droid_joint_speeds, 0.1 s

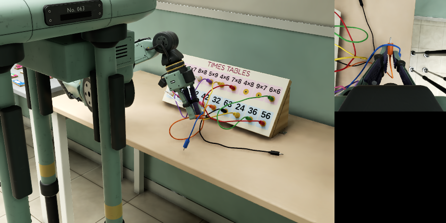R joints -73 73 67 142 -106 -90 15, 523 -75 133, 4 -47 -88, -100 -9 0, 13. Torso joints 614. Base. Camera -420 -721 636, 71 57 -40, 64 -77 3

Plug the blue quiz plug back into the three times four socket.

[0.18, 0.04, 0.34, -0.04, 0.30, -0.12, 0.16, 1.00, 0.000, 0.000, 0.000, 0.00]
